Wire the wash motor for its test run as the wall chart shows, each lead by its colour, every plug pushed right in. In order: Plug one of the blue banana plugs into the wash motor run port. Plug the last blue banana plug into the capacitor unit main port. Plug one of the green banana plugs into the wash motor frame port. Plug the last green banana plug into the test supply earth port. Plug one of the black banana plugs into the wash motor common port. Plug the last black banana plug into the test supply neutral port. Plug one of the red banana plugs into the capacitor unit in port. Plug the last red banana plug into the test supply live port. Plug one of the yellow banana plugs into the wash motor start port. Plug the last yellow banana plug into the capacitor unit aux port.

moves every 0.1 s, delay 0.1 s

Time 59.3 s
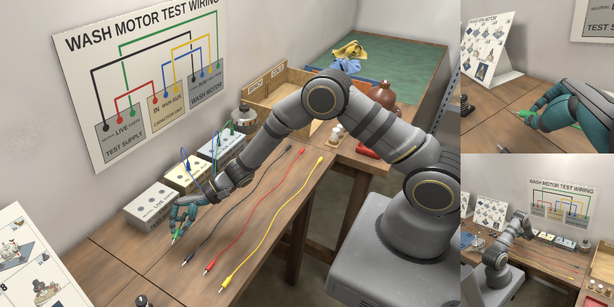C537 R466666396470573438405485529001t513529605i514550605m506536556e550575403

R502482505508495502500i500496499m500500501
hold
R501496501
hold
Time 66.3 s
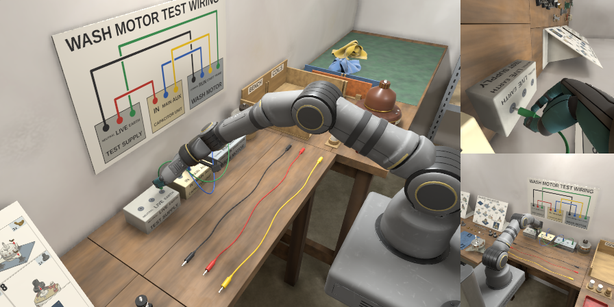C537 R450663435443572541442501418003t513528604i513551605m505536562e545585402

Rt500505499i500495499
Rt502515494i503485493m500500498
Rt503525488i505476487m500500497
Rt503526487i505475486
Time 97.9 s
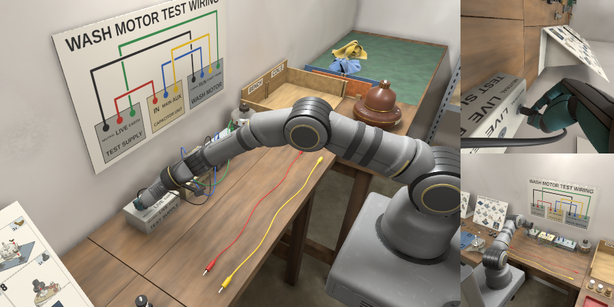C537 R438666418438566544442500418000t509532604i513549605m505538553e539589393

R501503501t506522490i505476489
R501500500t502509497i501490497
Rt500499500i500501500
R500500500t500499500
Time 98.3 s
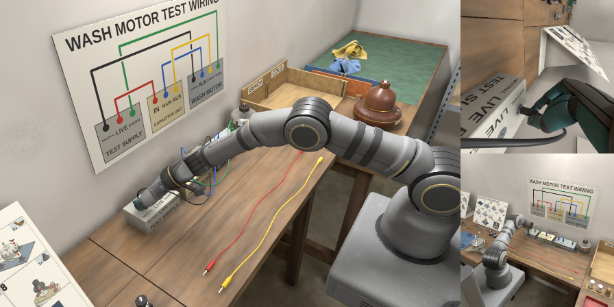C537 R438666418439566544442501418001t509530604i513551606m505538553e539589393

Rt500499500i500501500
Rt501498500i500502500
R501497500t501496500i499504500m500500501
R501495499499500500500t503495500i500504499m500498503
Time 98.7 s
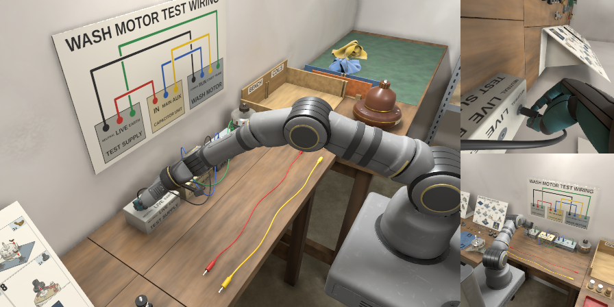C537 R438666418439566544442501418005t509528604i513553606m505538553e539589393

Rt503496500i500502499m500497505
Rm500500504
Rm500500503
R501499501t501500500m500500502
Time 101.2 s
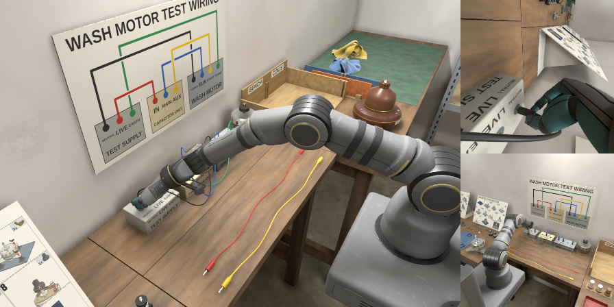C537 R438665418439567543442500418000t513531603i513549605m506537559e539588393

R501500500t504530484
R501501500i506470483m500500497
R501504501t503525488i505476487
R501507501t502519493i503481492m500500497
R501510501t503522490i504478489
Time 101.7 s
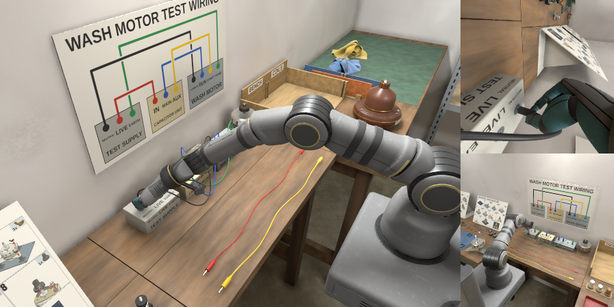C537 R438665418439566543442500418000t512531604i514549605m506537556e539588393

R501511502t504525488i504475487m500500498
Rt506528485i504472484m500500498
Rt507530483i505470482m500501498
hold
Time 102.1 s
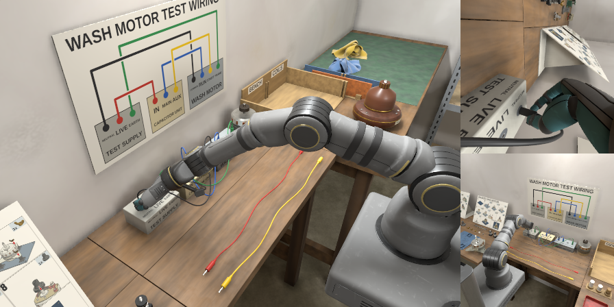C537 R438667418439566543443500418000t511531604i513549605m506537553e539589393

hold
R501502501t506525488i505475487
R501500501t502510497i501490497
R501499501t500499500i500501500
R501498500t500499500i500501500
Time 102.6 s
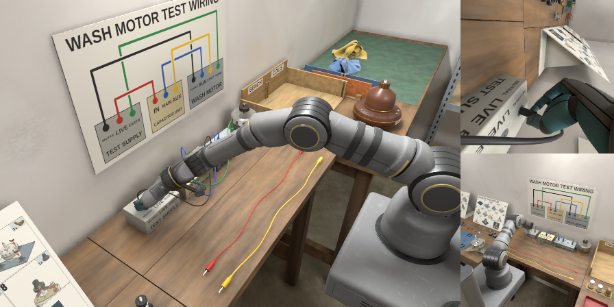C537 R438666418439567543443500418002t510530604i513551605m506538553e539589393

R506493497t500498500i500501500
R512485494t500498500i500501500
R522470491501500502500t501494500i500504500m500499501
R532458493502500505500t502493500i500506500m500501503
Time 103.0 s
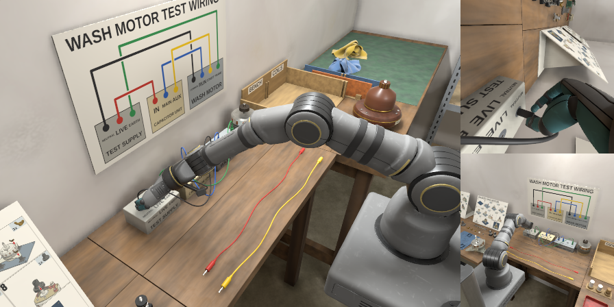C537 R442662416439566543442500418007t511526604i513554605m506537553e540583392

R549458505504501513500i500504500m500500504
R565464521506502522500i500502500m500498507e532452503
R578473536509505529500m499499506
R584478546510508532500t501499501m500499504
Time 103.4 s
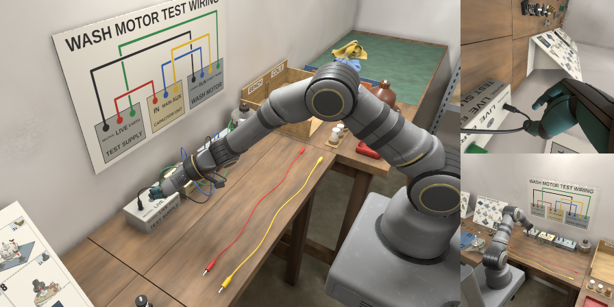C537 R457652419429553546442494418012t512522604i513557605m506536560e549568392

R585483551508513530500m500500502
R584488554504517525500m500500502
R582495556498522519500
R580500558493525514500
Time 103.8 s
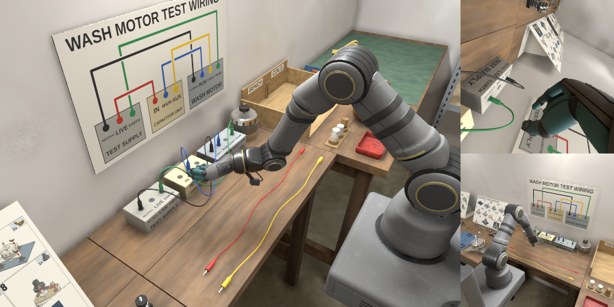C537 R485647436427529562432480429013t513521605i513557605m505536562e556565399

R579504559489527511500
R578506559488528509500
R577507558487530507500
R577509557486531505500
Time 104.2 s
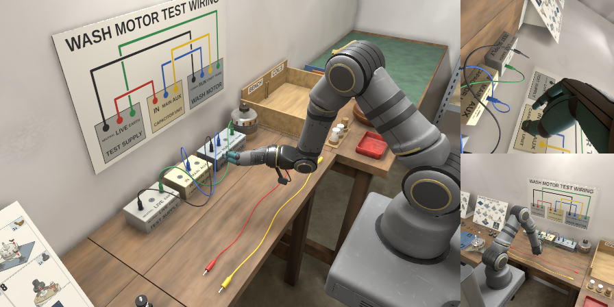C537 R506648451442531575419467451013t513521605i513557605m505536562e561566406

R576512556486533500500
R574516555485535496500
R572519553485536491500
R570521550484537487500
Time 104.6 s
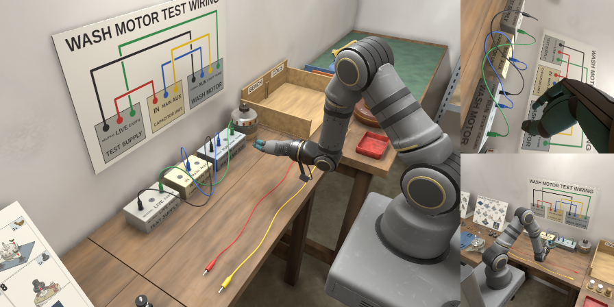C537 R530653468471543585408464487013t513521605i513557605m505536562e567565411

R567523548483537485500
R563526547483537484500
R553530543484536483500
R542535537485534483500
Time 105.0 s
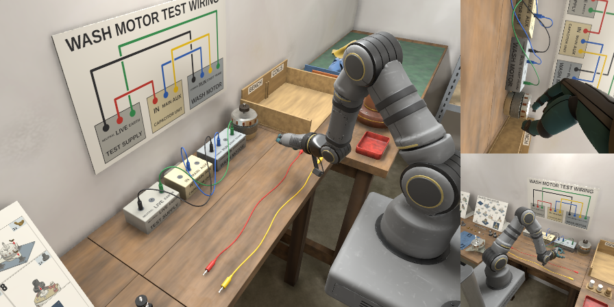C537 R551661482510559580406479528013t513521605i513557605m505536562e570563411

R527533527488528486500
R515528517491521489500
R506518509
R501510504
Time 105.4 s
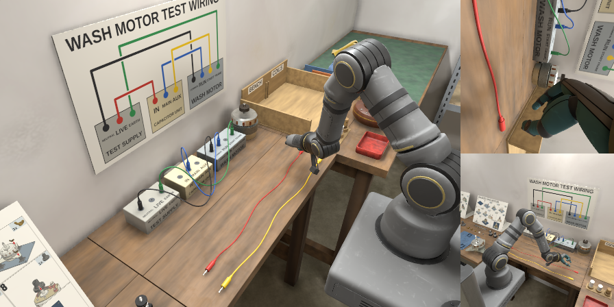C537 R559670488537564567415495552013t513521605i513557605m505536562e565568412

hold
hold
hold
hold
hold
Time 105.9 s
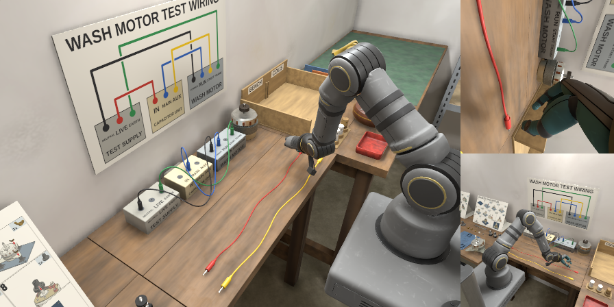C537 R559671489539564566416496554013t513521605i513557605m505536562e564569412

R503504506500501500500t500501500
R506509512t500506499i500496499m500500499
R512517521t500502500i500498500m500501500
R515522526500502499500t500504499i500497499m500500499
R515526525t500499500i500501500m500500501
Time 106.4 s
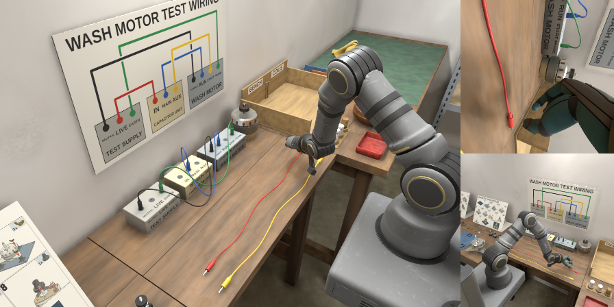C537 R563676495540564565416497555008t513525604i513554605m505537562e564573416

R512525521
R508522514
R505518508
R502512504t500499500
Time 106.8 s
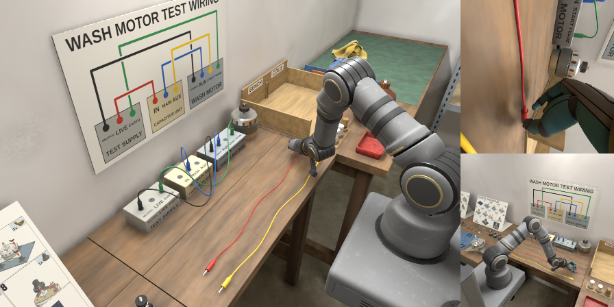C537 R565683499541564565417497556010t513524604i513556605m505537563e564581421

hold
hold
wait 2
Rt501504500i500497500
hold
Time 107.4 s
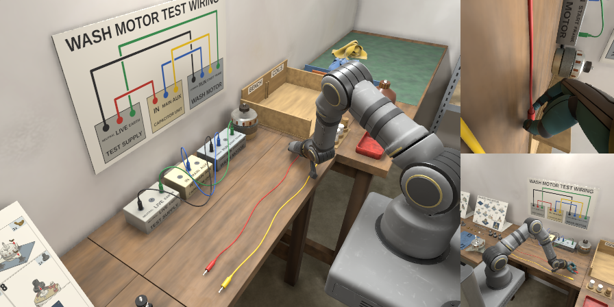C537 R565684499541564565417497555010t512524604i513555605m505537563e564582421

Rt501504500i500497500
Rt501504500i500496500
R500500500t501504500i500496500
Rt501504500i500496500
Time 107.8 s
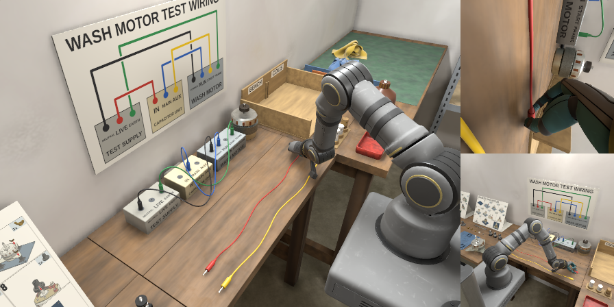C537 R565684499541564565417497555004t511528604i513552605m505537563e564582421

Rt501505500i500495500
Rt501503500i501495500
R500497500t502503499i501496499m500500499
R500491500t502507497i502492497m500500497
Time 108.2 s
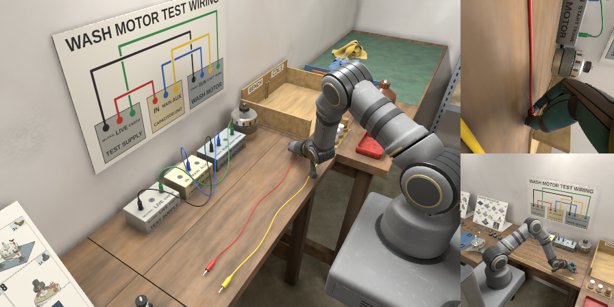C537 R565684499541564565417497555002t512529605i513551606m505537563e564582421

R500481500499501502500t501508497
R498469498499503506500t500505498i500496498m500500497
R497461496498506510500t500504499i500497499m500500497
R495458493497509514500
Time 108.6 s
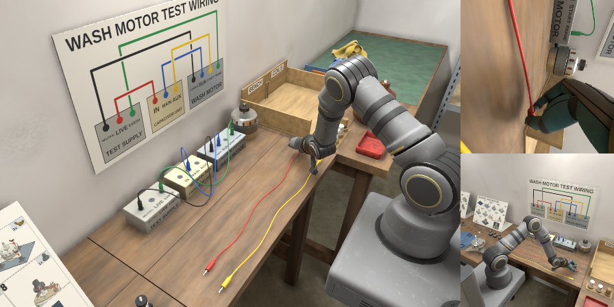C537 R565677499540566563418494557001t512530604i513550605m505537559e566576419

R495459492496511515500m500500498
R495463492496511516500
R496469493497510514500
R496476495498507511500
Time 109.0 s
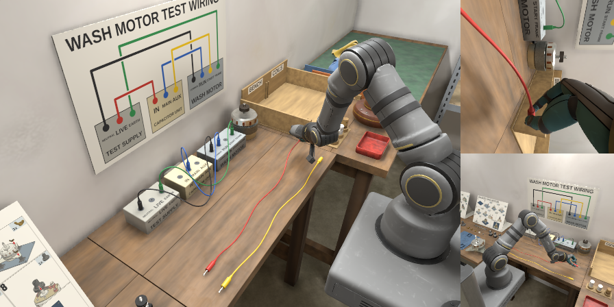C537 R563665496535574557427484566001t512530604i513550605m505537557e570565414

R498484497498505507500
hold
R499495500
hold
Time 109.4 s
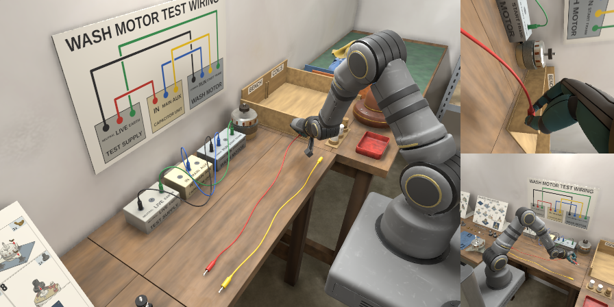C537 R563661495533577554431480570001t512530604i513550605m505537557e572562411

hold
hold
R500500500
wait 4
R493498495499503504500
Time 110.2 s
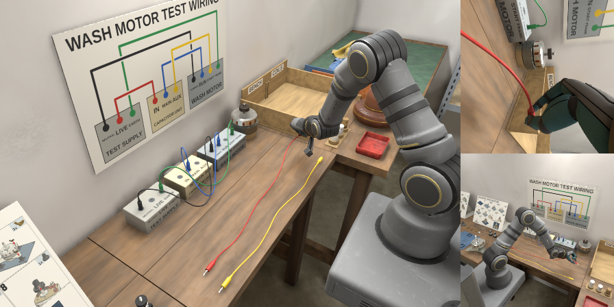C537 R563661495533577554431480570001t512530604i513550605m505537557e572562411

R485495489498506509500
R473490480497511516500
R462486472495515523500
R453483465494519529500
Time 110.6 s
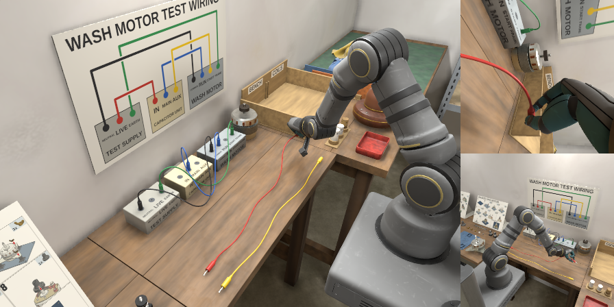C537 R556659490527582550440474576001t512530604i513550605m505537557e571560408

R448482460493521532500
R445481458492523534500
R444482456492523535500i500495499
R442482455492523535500
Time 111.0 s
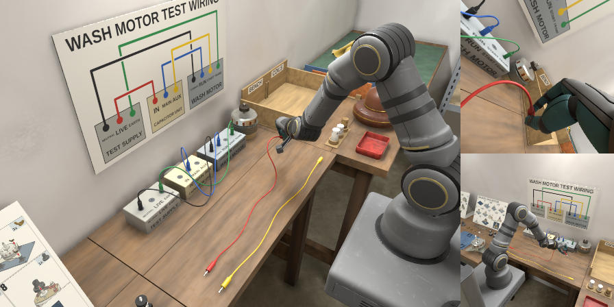C537 R539654478507591540470463588001t512530604i513550606m505537557e569555400

R440484453492523535500t501505499i501494498m500500499e496493480
R437485451491523534500t500506498
R434487448491523534500t500507498i501493498m500500498
R431489446491523535500t501509497i501493497m500500498
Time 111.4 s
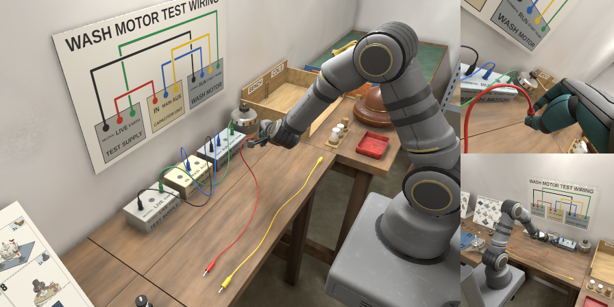C537 R520649464482592534505466594001t512530604i513550605m506537556e567554394

R429491443492523535500i501491497m500500498
R427492442492523535500m500501498
R426492444492523534500
R424493456492521531500
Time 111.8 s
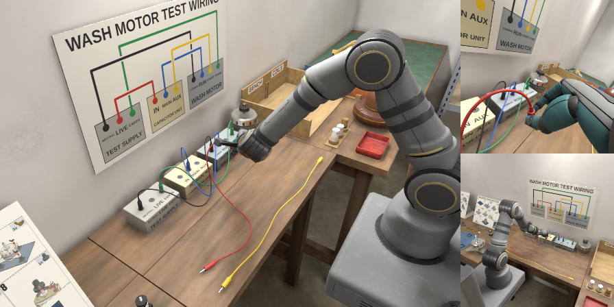C537 R497646448457583535538481591001t512530604i513550605m506538554e560557390

R422494474493518527500
R423495499495513520500
R428498519497509514500
R441510528498505509500
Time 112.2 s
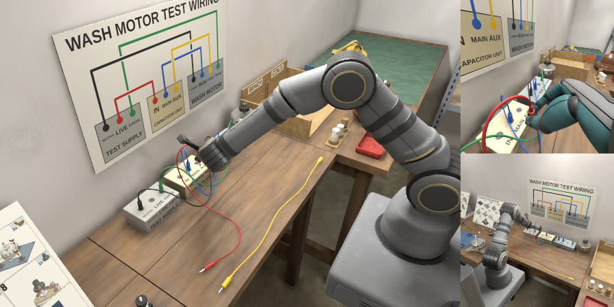C537 R470644445444573539556499583001t512530604i513550605m506538553e549568391

R456525528
R474538520500501503500
R487544512
R496540506
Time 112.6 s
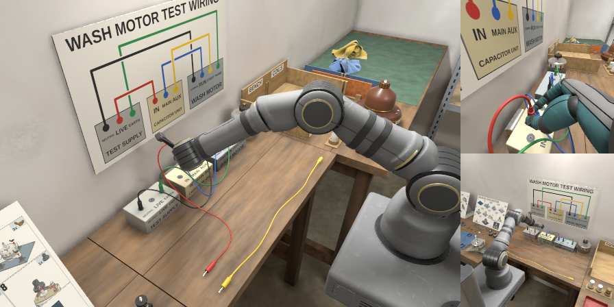C537 R462653450443572540558501582001t512530604i513550605m506538553e541583394

R499532502
R501520501t501506498i501495498
R501511501t501504499i500496499m500500501
Rm500499502
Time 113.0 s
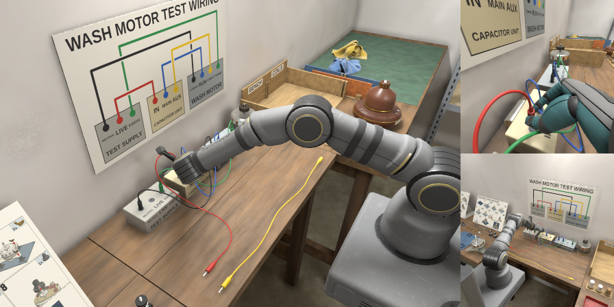C537 R461662451442571540558501582002t512530604i513550605m506538554e540588394

Ri501496499
Rm500499502
hold
hold
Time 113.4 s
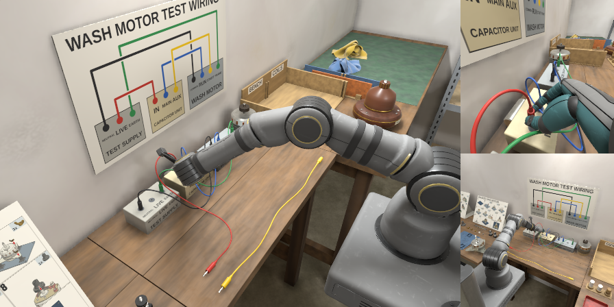C537 R461662451442571540557501582001t512529604i514550605m506537556e539588394

hold
R501499501
R501498501
hold
hold
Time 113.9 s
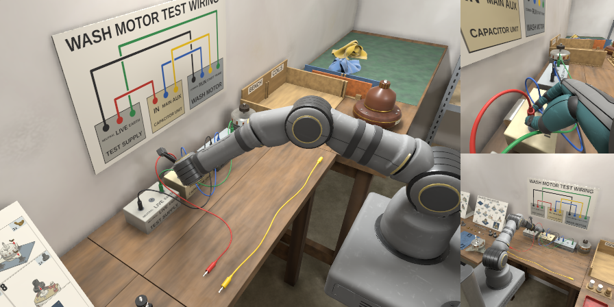C537 R461662451442571540557501582001t512529604i514550605m506536556e540588394

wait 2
R501502501
R502504501
R502506501
R502506501
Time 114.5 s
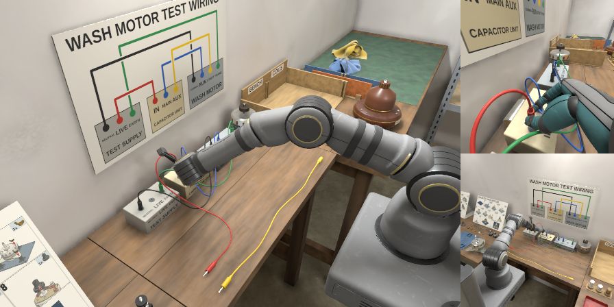C537 R462662451442571540557501582001t512529604i514550605m506536556e539588394

R501505501
hold
hold
hold
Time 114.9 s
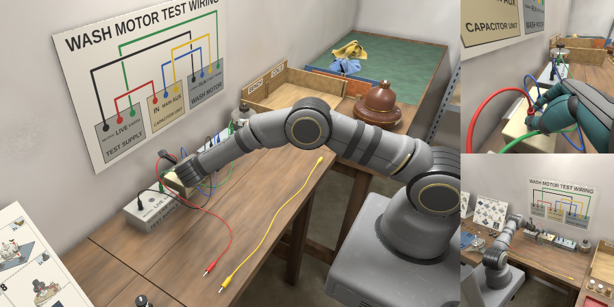C537 R462664451442571540557501582001t512529604i514550605m506536556e539589394

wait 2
Rt501508498i501492498m500500501
Rt502513496i502488496m500501500
R500502500i502487495m500501498
R500505500t502513496i502486495
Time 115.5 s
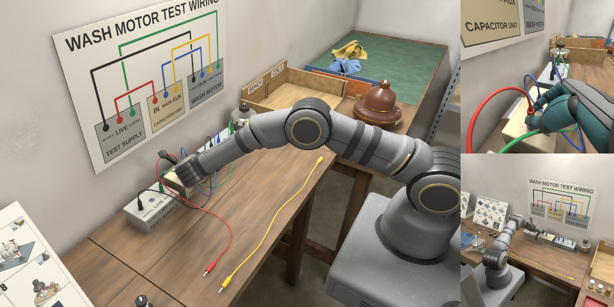C537 R462664451442571540557501582000t513530604i514549605m506537555e539589394

R500509500t501513495m500500498
R500511500t501515494i501485494m500500498
R499513500t501518493i502483493
R499512500t502520492i504480491
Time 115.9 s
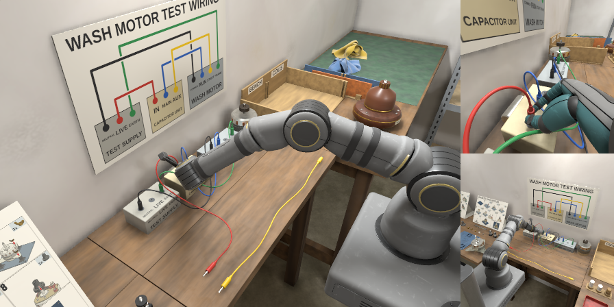C537 R462666451442571540558501582000t513531604i513549605m506538553e539591394

R499511500t502523490i504477489
Rt503525488i505475487
Rt503528486i506473485
hold
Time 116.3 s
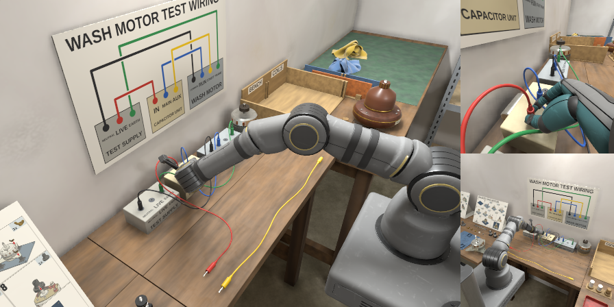C537 R462667451442571540558501582000t513531604i514549605m506537553e538592394

hold
R500502500t503525488i505476487
R500500501t501512495i502488495m500500502
R500500501t499496500i500503500m500499506
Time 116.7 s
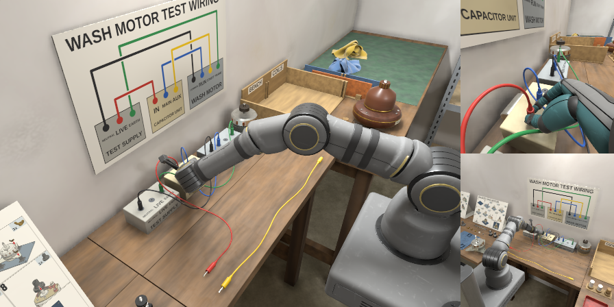C537 R462667451442571540558501582000t514530604i513549605m506537554e538592394

R501499500t499490500i499509500m500499508
R505494497t499490500i499509500
R511485493t499492500m499500504
R518469488500498501500t500497500i500502500
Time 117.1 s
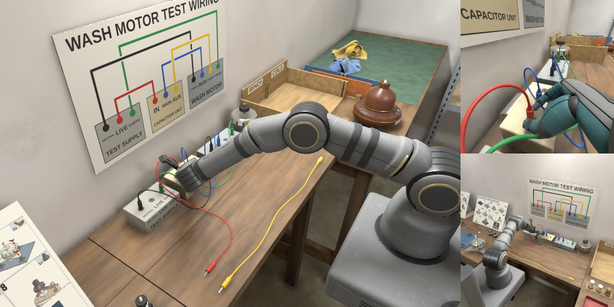C537 R463666450442571540557501582013t512521604i512558605m506536561e539590394

R524456482500495501500
R531451471500485502500
R537454460501474502500t500501500
R539465453501465503500
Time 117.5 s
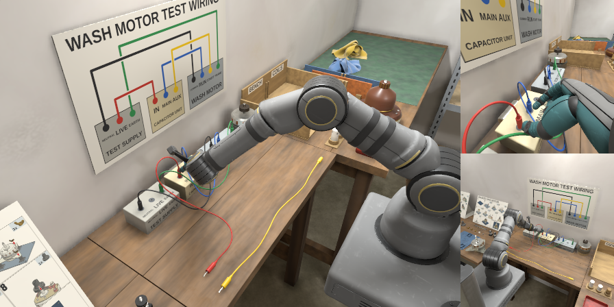C537 R470653443436569533547501588014t513520604i513558605m505536562e547571391

R539477451500460503500
R536489452500458503500
R533499454499457502500
R529507454499456502500
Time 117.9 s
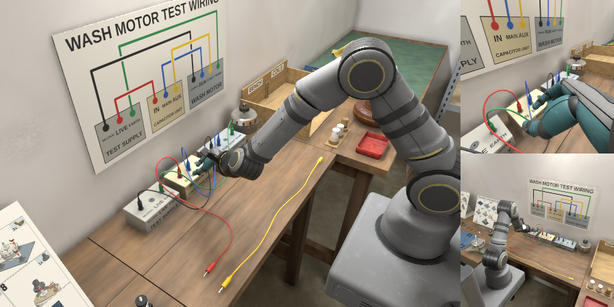C537 R480647428426566506508500600013t513521604i513558605m505536562e561556388

R527513454499456502500
R526519453499456503500
R526523451499456504500
R527529448499456504500
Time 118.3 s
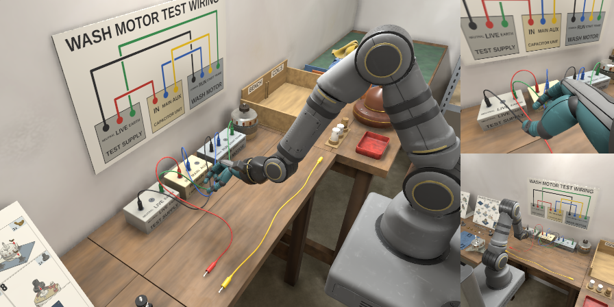C537 R488653411430565470459499591013t513521604i513558605m505536562e567554394

R528535446499456504500
R523543448499459504500
R516547454499464504500
R508544465499472503500
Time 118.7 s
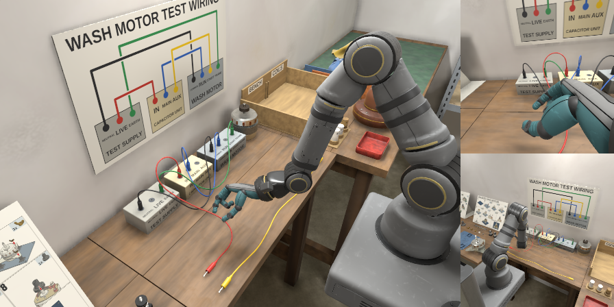C537 R495665395446563444427497568013t513521604i513558605m505536562e564562405

R502535477499481502500
R500523487499489501500
hold
hold
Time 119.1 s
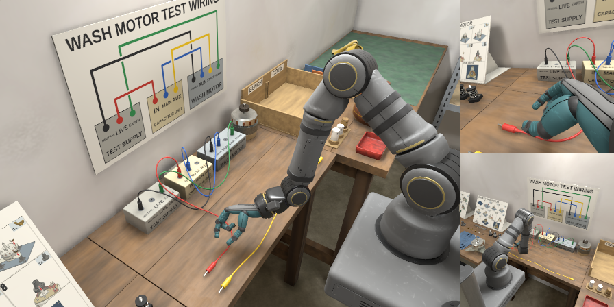C537 R495672390453561437419497558013t513521604i513558605m505536562e560571410

R500501500
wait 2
R496504496t500501500i500499500
R492508490t500503500i500498500
R487515481t501513497i501488497m500500498
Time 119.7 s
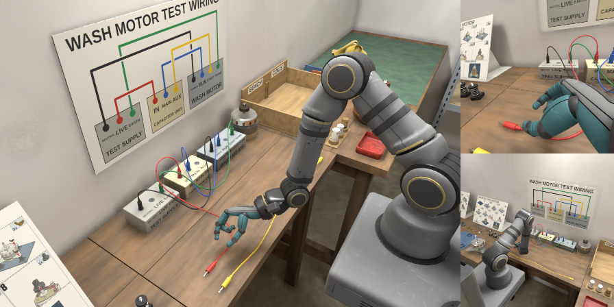C537 R495673389453561437418497558012t513522604i513557605m505536562e559572411

R483520475t500499500i500499500m501500500
R484523476t501509498i501492498m500500499
R487524480t499495502i499504502m500500501
R492521487t500503500i500497500
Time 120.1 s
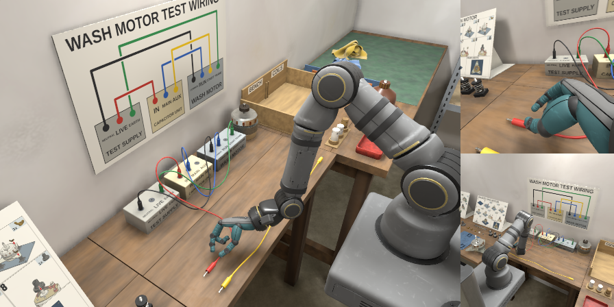C537 R490679383453561437418497557002t513529603i514551604m505536561e553579410

R495517492t499494501i499505501
R498511496
Rt500496501
hold
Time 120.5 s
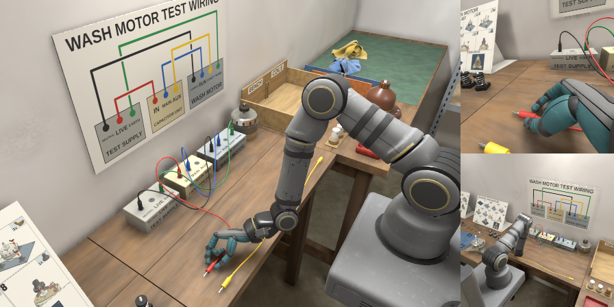C537 R488684381453561437418497558008t514525604i513555605m505536562e551583409

R500502500
Rt498497500
Rt497497500
Rt498501500i500499500
R500501500t498503500i500497500
R500500500
Rt498504500i500496500
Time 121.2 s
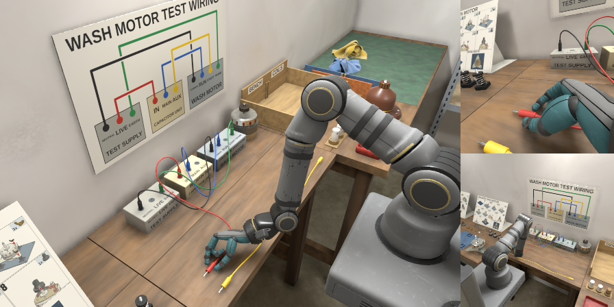C537 R488684381453561437418497558007t515526604i513554605m505536562e550583409

Rt498504500i500496500
Rt498504500i500496500
Rt498504500i500495500
Rt498500500i500497500
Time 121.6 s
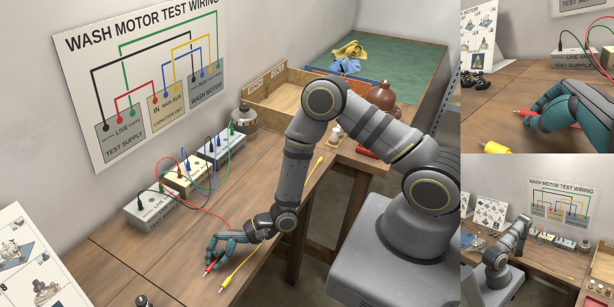C537 R488684380453561437418497558002t514529605i513551606m505536562e550583409

R500500501t499504499i501496499
R500494501t499508497i501493497m500500498
R501487501501500500500t499510496i501491496m500500497
R502475502504498501500t499509497i501492497
